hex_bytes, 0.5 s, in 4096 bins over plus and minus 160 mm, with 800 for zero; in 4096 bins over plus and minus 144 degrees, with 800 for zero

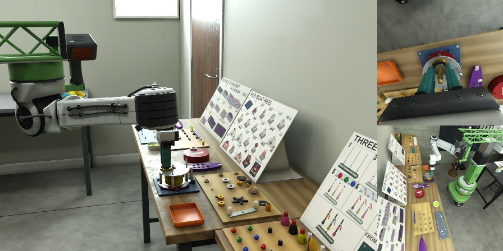R -84 467 1180, 0 100 0, -23 0 97, 29. Base. Camera 564, 0 27 96, 100 1 0

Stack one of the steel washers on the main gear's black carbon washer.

7FE802842800800800865800800800
